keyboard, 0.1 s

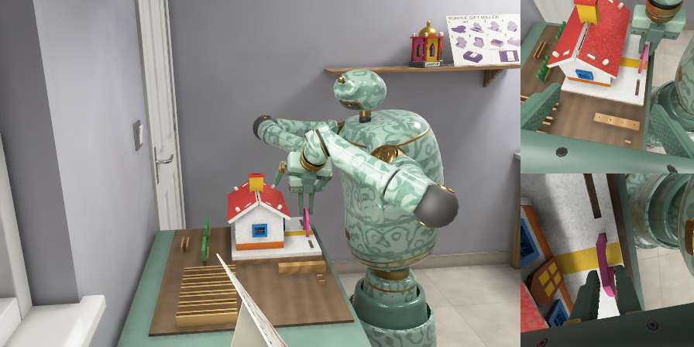R 137 560 1482, -1 100 0, 100 1 8, 20. L 93 386 1236, -23 69 69, 97 20 12, 110. Base. Camera 1479, -1 28 96, 100 3 0

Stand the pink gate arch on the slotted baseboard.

R> z6
